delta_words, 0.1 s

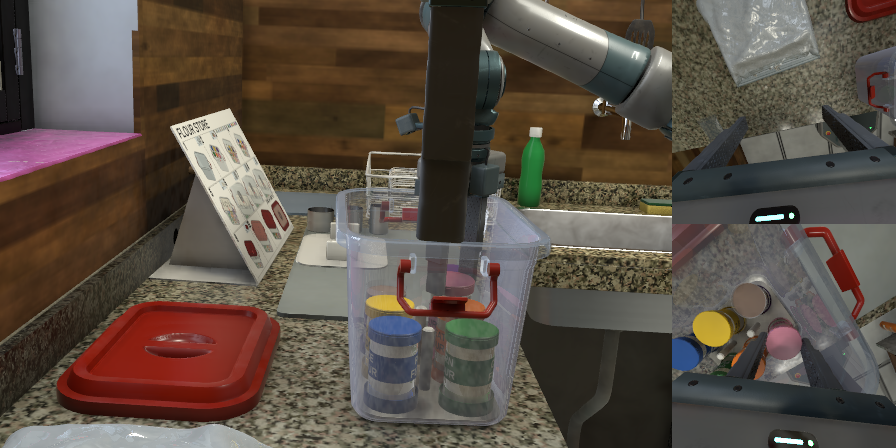R 165 282 918, 0 100 5, 71 -4 71, 58. L 69 82 444, 0 100 0, 14 0 99, 128. Base. Camera 392, 1 23 97, 100 -4 0

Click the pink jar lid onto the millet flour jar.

R down 4 near 2 tipnear 3 close 10 L right 0 B500500500
